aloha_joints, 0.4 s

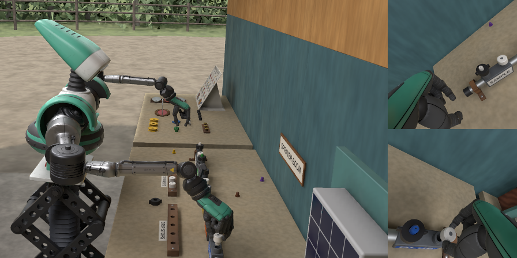R joints 55 82 -53 92 63 -56 38, 528 -511 956, 0 1 -100, 92 -38 -1, 12, tips 15 28 124, 15 65 125, 7 45 62, -10 42 56, -22 42 51. L joints 66 100 -61 113 84 -53 17, 450 447 1027, 0 1 -100, -100 0 0, 12, tips 15 -28 125, 15 -66 126, 7 -44 74, -10 -40 66, -22 -39 60. Torso joints 279. Base. Camera 355 -1710 1632, 7 96 -28, 100 -6 4
[1.158, 1.749, -1.060, 1.974, 1.468, -0.927, 0.305, 0.13, 0.015, -0.028, 0.125, 0.015, -0.066, 0.126, 0.007, -0.044, 0.074, -0.010, -0.040, 0.066, -0.022, -0.039, 0.060, 0.965, 1.423, -0.934, 1.602, 1.102, -0.985, 0.665, 0.13, 0.015, 0.028, 0.124, 0.015, 0.065, 0.125, 0.007, 0.045, 0.062, -0.010, 0.042, 0.056, -0.022, 0.042, 0.051, 0.279, 0.000, 0.000, 0.000]

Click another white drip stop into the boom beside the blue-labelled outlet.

[1.158, 1.749, -1.060, 1.974, 1.468, -0.926, 0.305, 0.13, 0.015, -0.028, 0.125, 0.015, -0.066, 0.126, 0.007, -0.044, 0.074, -0.010, -0.040, 0.066, -0.021, -0.039, 0.060, 0.950, 1.419, -0.941, 1.601, 1.089, -0.965, 0.679, 0.00, 0.016, 0.046, 0.118, 0.018, 0.047, 0.119, 0.007, 0.045, 0.063, -0.010, 0.041, 0.057, -0.022, 0.042, 0.051, 0.279, 0.000, 0.000, 0.000]
